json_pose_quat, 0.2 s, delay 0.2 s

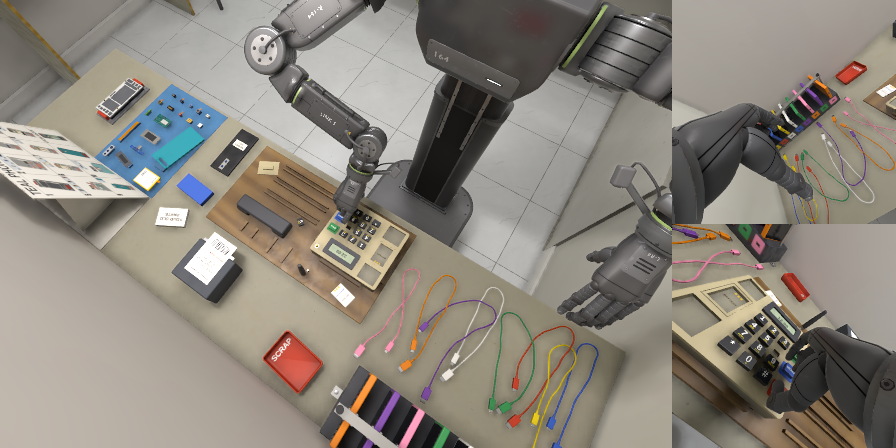R 405 -87 883, 0 -2 -100, 100 9 0, 19, tips 14 18 90, 14 63 92, 6 37 61, -8 34 54, -18 33 47. L 424 333 1207, 0 0 -100, -100 0 0, 81, tips 13 10 103, 18 -89 104, 3 -90 105, -11 -90 102, -24 -88 86. Base. Camera 711 111 1738, -28 -23 -93, -58 81 -3
{"right": {"position": [0.405, -0.087, 0.883], "rotation": [0.009, 0.673, 0.740, -0.008], "gripper": 0.019, "thumb": [0.014, 0.018, 0.090], "index": [0.014, 0.063, 0.092], "middle": [0.006, 0.037, 0.061], "ring": [-0.008, 0.034, 0.054], "little": [-0.018, 0.033, 0.047]}, "left": {"position": [0.424, 0.333, 1.207], "rotation": [0.001, 0.707, -0.707, 0.000], "gripper": 0.081, "thumb": [0.013, 0.010, 0.103], "index": [0.018, -0.089, 0.104], "middle": [0.003, -0.090, 0.105], "ring": [-0.011, -0.090, 0.102], "little": [-0.024, -0.088, 0.086]}, "base": [0.000, 0.000, 0.000]}

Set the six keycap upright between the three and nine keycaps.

{"right": {"position": [0.468, -0.161, 0.884], "rotation": [0.068, 0.419, 0.905, -0.034], "gripper": 0.018, "thumb": [0.014, 0.019, 0.090], "index": [0.014, 0.060, 0.092], "middle": [0.005, 0.037, 0.062], "ring": [-0.008, 0.034, 0.055], "little": [-0.018, 0.033, 0.050]}, "left": {"position": [0.424, 0.332, 1.208]}}
